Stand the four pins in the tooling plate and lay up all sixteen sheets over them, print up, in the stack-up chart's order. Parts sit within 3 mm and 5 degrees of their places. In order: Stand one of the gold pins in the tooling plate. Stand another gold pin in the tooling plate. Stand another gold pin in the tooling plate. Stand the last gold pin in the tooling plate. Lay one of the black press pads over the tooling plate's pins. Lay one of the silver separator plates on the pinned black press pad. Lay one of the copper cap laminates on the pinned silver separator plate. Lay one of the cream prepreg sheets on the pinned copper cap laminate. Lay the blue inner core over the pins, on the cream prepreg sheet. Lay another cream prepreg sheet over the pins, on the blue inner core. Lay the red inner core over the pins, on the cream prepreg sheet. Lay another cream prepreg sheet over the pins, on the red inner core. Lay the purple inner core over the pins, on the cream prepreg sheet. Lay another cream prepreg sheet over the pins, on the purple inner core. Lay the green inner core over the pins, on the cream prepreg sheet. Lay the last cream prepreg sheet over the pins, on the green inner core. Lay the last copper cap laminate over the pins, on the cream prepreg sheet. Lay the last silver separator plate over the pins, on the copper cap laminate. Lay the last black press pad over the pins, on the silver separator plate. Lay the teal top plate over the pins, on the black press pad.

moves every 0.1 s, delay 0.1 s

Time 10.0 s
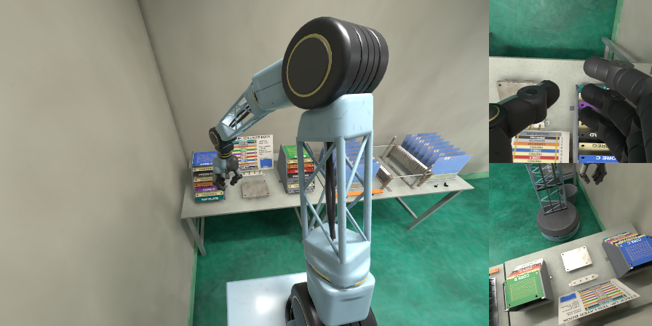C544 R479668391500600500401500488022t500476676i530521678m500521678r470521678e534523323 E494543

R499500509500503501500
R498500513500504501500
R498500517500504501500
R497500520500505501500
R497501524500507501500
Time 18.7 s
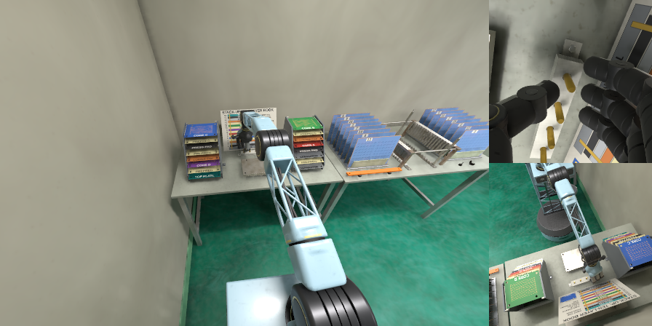C544 R498704504492598517463481591021t500477676i530521678m500521678r470521678e526605383 E494543

R500508500t500504500i500496500m500496500r500496500
R500505500t500504500i500496500m500496500r500496500
Rt500504500i500496500m500496500r500496500
Rt500504500i500496500m500496500r500496500
Rt500504500i500496500m500496500r500496500
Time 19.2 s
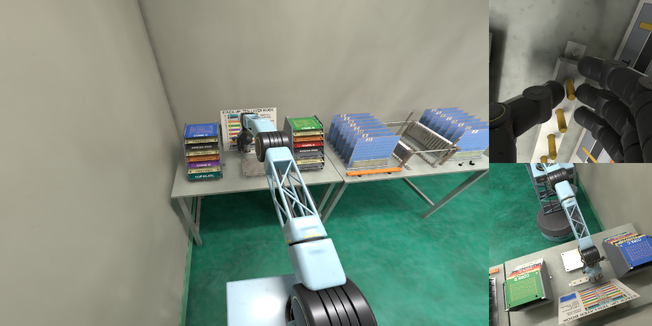C544 R498708504492598517463481591010t500482675i530515678m500515678r470515678e526607384 E494543

Rt500504500i500496500m500499500r500496500
Rt500499500i500496500m500501500r500496500
Ri500496500r500496500
Ri500496500r500496500
Rt500504499i500500499m500497499r500500499
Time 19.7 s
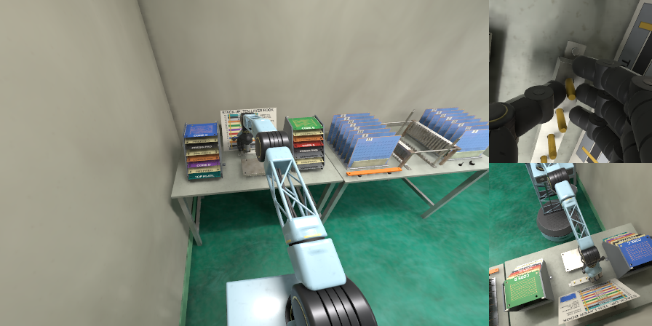C544 R498707504492598517463481591009t500483676i530509678m500515678r470509678e526607384 E494543

Rt500508498i500499499m500496499r500499499
Rt500501500i500499500m500498500r500499500
Ri500500501r500500501
Rt500502499i500499500m500496498r500499500
Rt500507497i500497499m500494498r500497499
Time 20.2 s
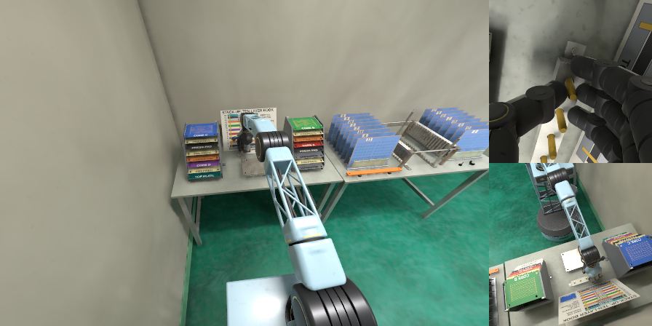C544 R498707504492598517463481591008t500484676i530508678m500515678r470508678e526607384 E494543

Rm500495498
Rt500507497i500497499m500495498r500497499
R500499500i500498499m500494498r500498499
R500493500
R500485500m500493498
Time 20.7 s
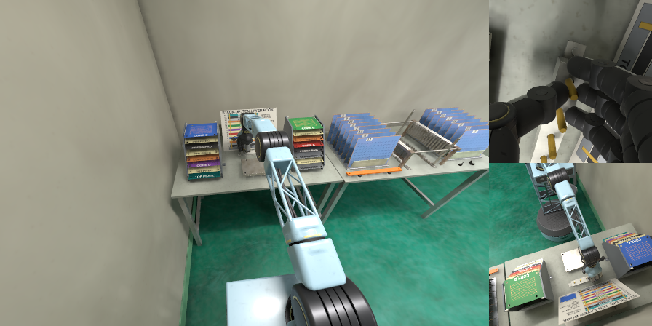C544 R498707504492598517463481591006t500487675i530505676m500515678r470505676e526607383 E494543

R500476499t500505498
R500473496
R502475487m500492497
R504480477
R506487467
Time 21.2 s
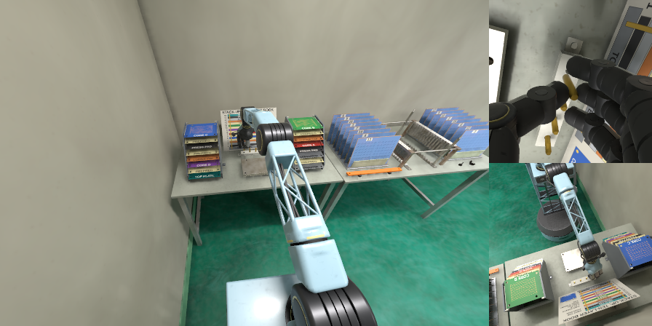C544 R499695500492598518463481591005t500487675i530505676m500515678r470505676e527592379 E494543

R507495461
R507500460
R506503464
R505505473
R503507483
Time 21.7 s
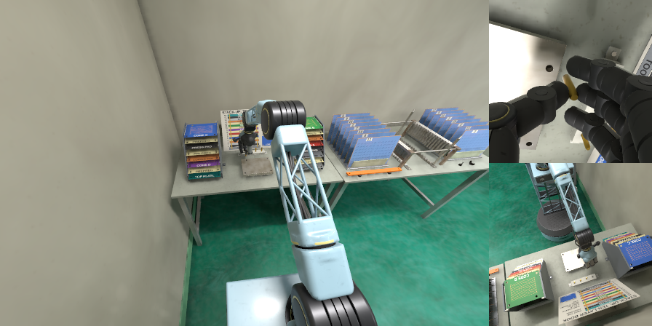C544 R502695482492598518463480591005t500487675i530505676m500515678r470505676e530571371 E494543

R502505491
R501502497
hold
hold
hold
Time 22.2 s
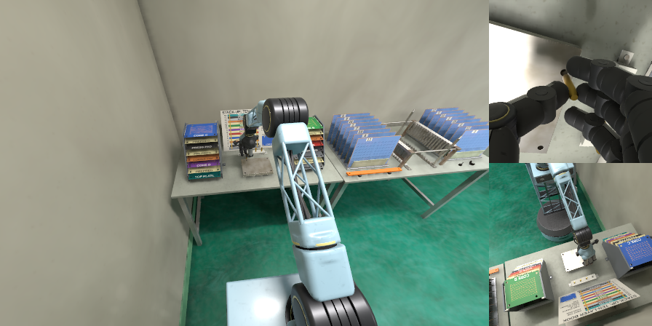C544 R503696479492598517463481591005t500487675i530505676m500515678r470505676e530569370 E494543

R500501500
R500504500
R501506500500500501500
R501506500
R501505499
R500505499
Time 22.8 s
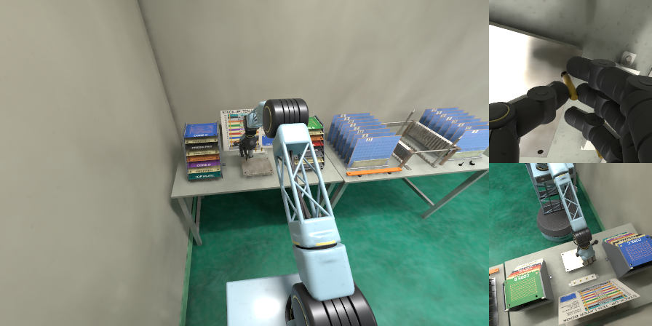C544 R503699479491598517464481591005t500487675i530505676m500515678r470505676e531571371 E494543

R500504500
R500503501
R500503500
R500504499
R501505500
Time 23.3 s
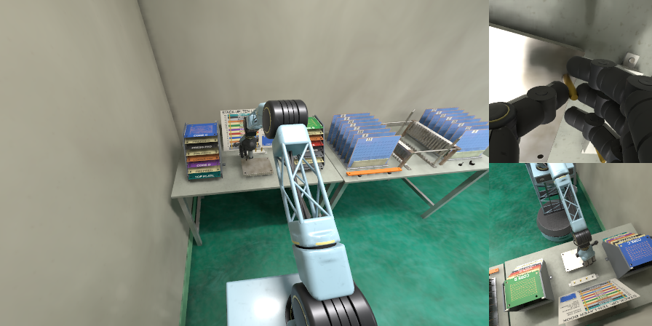C544 R503701479491598517463481591005t500487675i530505676m500515678r470505676e530572371 E494543

R500505500
R500505500
R500505500
R500504500
hold
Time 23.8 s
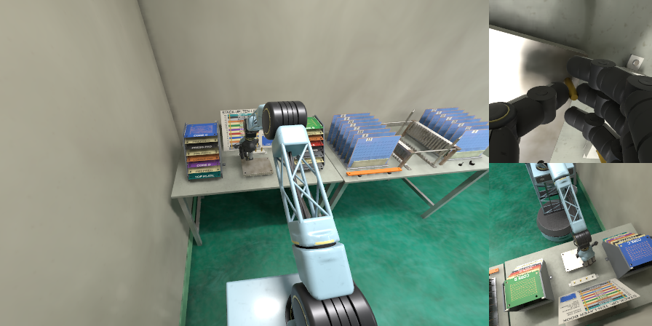C544 R503703479491598517463481591005t500487675i530505676m500515678r470505676e530573372 E494543

Rt500504499m500491497
hold
Rm500492497
Rt500502499m500497499
Rt500500499m500501500
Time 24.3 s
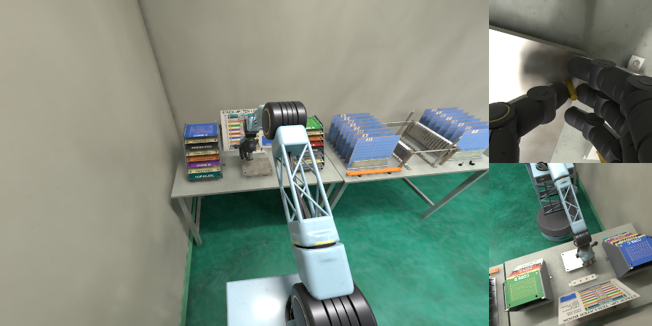C544 R503704479491598517463481591005t500486675i530505676m500515678r470505676e530573372 E494543

Ri500501500r500501500
Rt500499500m500501500
Rt500499500i500502500r500502500
Rt500497500i500503500m500502499r500503500
Rt500493501i500508501m500506500r500508501
Rt500490501i500514501m500507500r500514501
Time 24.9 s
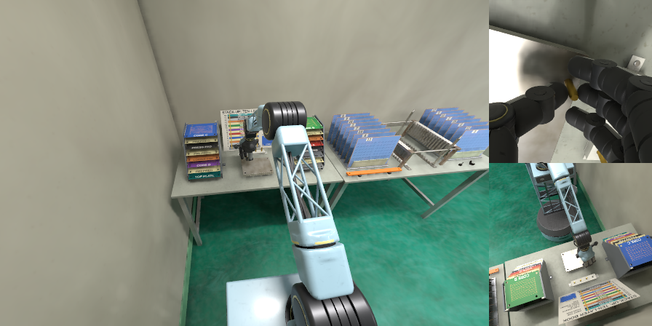C544 R503704479491598517463481591009t500485675i530506676m500517678r470506676e530573372 E494543

Rt500493501m500505500r500513501
Ri500509501m500501500r500509501
Rm500499500
hold
R501494500m500499500
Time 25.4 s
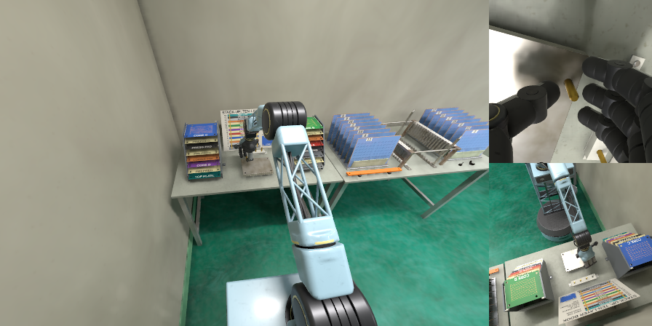C544 R503704479491598517463481591023t500476676i530521678m500523678r470521678e530573372 E494543

R501486500
R501478501
R501475503
R503481513
R506490523
